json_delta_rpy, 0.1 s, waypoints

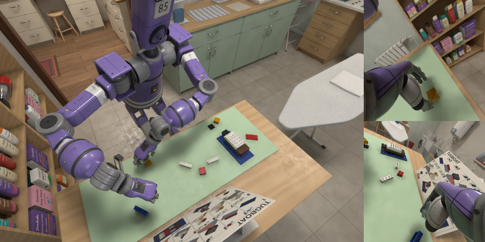R 481 -389 1001, 0 0 -100, 80 60 0, 0, tips 21 44 80, 17 48 124, 6 44 75, -10 40 67. L 307 -292 931, 0 0 -100, 16 99 0, 56, tips 15 -12 124, 24 -82 126, 6 -83 126, -10 -40 66. Base. Camera 733 -429 1729, -45 42 -79, 71 71 -3

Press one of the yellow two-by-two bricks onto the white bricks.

{"right": {"position": {"x": 0.0, "y": 0.7, "z": 0.1}, "rotation": {"roll": -0.3, "pitch": -0.3, "yaw": 0.3}, "thumb": {"thumb_x": 0.8, "thumb_y": 0.8, "thumb_z": 0.4}, "index": {"index_x": -0.8, "index_y": 0.7, "index_z": 0.6}, "middle": {"middle_x": 0.0, "middle_y": -0.8, "middle_z": 0.3}, "ring": {"ring_x": 0.0, "ring_y": 0.0, "ring_z": -0.1}}, "left": {"position": {"x": 0.5, "y": 0.6, "z": 0.1}, "rotation": {"roll": -0.1, "pitch": -0.1, "yaw": 0.0}, "thumb": {"thumb_x": 0.1, "thumb_y": 0.1, "thumb_z": 0.0}, "index": {"index_x": -0.5, "index_y": 0.3, "index_z": 0.0}, "middle": {"middle_x": 0.0, "middle_y": 0.7, "middle_z": -0.4}, "ring": {"ring_x": 0.0, "ring_y": 0.0, "ring_z": 0.1}}, "base": {"forward": 0.1, "left": 0.1, "turn_left": 0.0}}
